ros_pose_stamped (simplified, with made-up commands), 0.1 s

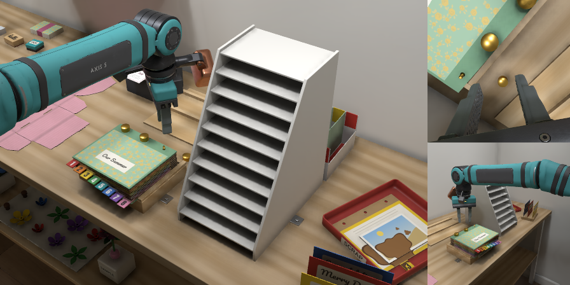R 865 -120 119, -1 0 -100, 73 69 0, 40. Base. Camera -3 -709 884, 69 37 -62, 46 -89 -2
pose: {position: {x: 0.8653, y: -0.1198, z: 0.1190}, orientation: {x: -0.396, y: -0.918, z: 0.002, w: 0.003}}
gripper: {position: 0.0405}
base: {forward: 0.0000, left: 0.0000, turn_left: 0.000}

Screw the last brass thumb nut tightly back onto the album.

pose: {position: {x: 0.8857, y: -0.1441, z: 0.1125}, orientation: {x: -0.289, y: -0.957, z: 0.002, w: 0.003}}
base: {forward: -0.0001, left: 0.0000, turn_left: 0.000}
